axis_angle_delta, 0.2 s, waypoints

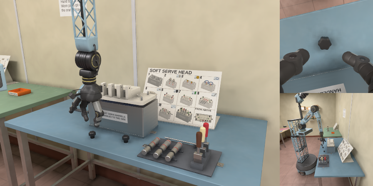R 517 10 93, 0 7 -100, -3 100 7, 58, tips 0 -42 176, 30 125 157, 0 39 178, -30 124 158. Base. Camera 7 -876 486, 66 71 -26, 73 -68 -3

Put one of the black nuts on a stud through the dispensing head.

position: -0.1 0.1 -1.8; gripper: 5.2; thumb: 0.0 0.3 0.0; index: 0.0 -0.1 0.0; middle: 0.0 -0.4 0.0; ring: 0.0 0.1 0.0
